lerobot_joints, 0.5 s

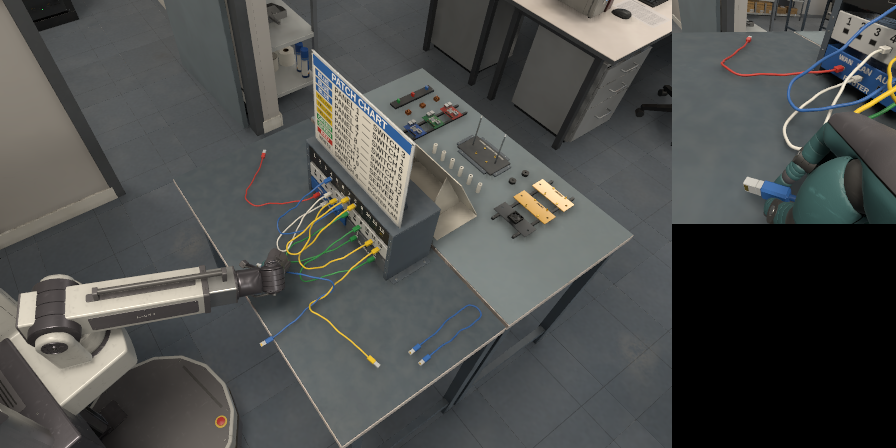R joints 31 80 53 44 -77 -51, 568 -143 60, -15 41 -90, 94 33 0, 0, tips 15 39 122, 16 60 122, 6 33 77, -8 28 65, -17 31 57. Torso joints 704. Base. Camera 112 -854 1400, 44 40 -80, 67 -74 0
{"j1.pos": 31.5, "j2.pos": 80.4, "j3.pos": 52.8, "j4.pos": 44.5, "j5.pos": -76.7, "j6.pos": -51.3, "grip.pos": 0, "thumb_x.pos": 15.1, "thumb_y.pos": 39.1, "thumb_z.pos": 122.4, "index_x.pos": 16.0, "index_y.pos": 60.4, "index_z.pos": 121.9, "middle_x.pos": 6.4, "middle_y.pos": 33.3, "middle_z.pos": 76.8, "ring_x.pos": -7.9, "ring_y.pos": 28.3, "ring_z.pos": 65.4, "little_x.pos": -17.0, "little_y.pos": 31.0, "little_z.pos": 56.7, "t1.pos": 703.8, "forward.pos": 0.0, "left.pos": 0.0, "turn_left.pos": 0.0}

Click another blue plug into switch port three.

{"j1.pos": 33.9, "j2.pos": 83.3, "j3.pos": 52.3, "j4.pos": 46.5, "j5.pos": -79.4, "j6.pos": -46.7, "grip.pos": 0, "thumb_x.pos": 16.7, "thumb_y.pos": 55.5, "thumb_z.pos": 115.9, "index_x.pos": 17.6, "index_y.pos": 48.7, "index_z.pos": 119.2, "middle_x.pos": 6.5, "middle_y.pos": 31.8, "middle_z.pos": 70.7, "ring_x.pos": -7.9, "ring_y.pos": 29.3, "ring_z.pos": 62.4, "little_x.pos": -16.4, "little_y.pos": 30.4, "little_z.pos": 57.8, "t1.pos": 703.8, "forward.pos": 0.0, "left.pos": 0.2, "turn_left.pos": 0.0}
